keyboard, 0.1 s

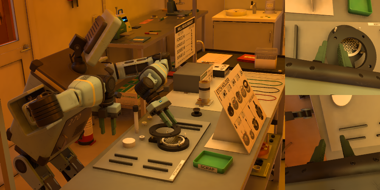R -174 715 1552, 1 100 -1, 94 -1 -33, 38. L 96 753 1690, 55 70 -45, -62 -1 -78, 27. Base. Camera 832, -2 34 94, 100 5 0

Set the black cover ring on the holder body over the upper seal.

L> d4 f1 s3 x6
